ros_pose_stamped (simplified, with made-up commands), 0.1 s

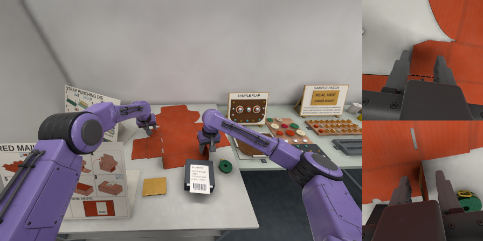R 547 -143 41, 1 1 -100, 13 -99 0, 40. L 710 154 38, 34 -5 -94, 13 -99 10, 40. Base. Head -2 42. Camera 133 -3 619, 74 -3 -67, -4 -100 0
right_pose: {position: {x: 0.5466, y: -0.1429, z: 0.0408}, orientation: {x: -0.998, y: -0.066, z: -0.007, w: 0.002}}
right_gripper: {position: 0.0404}
left_pose: {position: {x: 0.7098, y: 0.1544, z: 0.0382}, orientation: {x: 0.982, y: 0.072, z: 0.173, w: 0.039}}
left_gripper: {position: 0.0397}
base: {forward: 0.0000, left: 0.0000, turn_left: 0.000}
head: {pan: -0.035, tilt: 0.738}

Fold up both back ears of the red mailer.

right_pose: {position: {x: 0.6033, y: -0.1445, z: 0.0455}, orientation: {x: -0.995, y: -0.062, z: -0.070, w: 0.018}}
left_pose: {position: {x: 0.7101, y: 0.1545, z: 0.0377}, orientation: {x: 0.982, y: 0.072, z: 0.173, w: 0.039}}
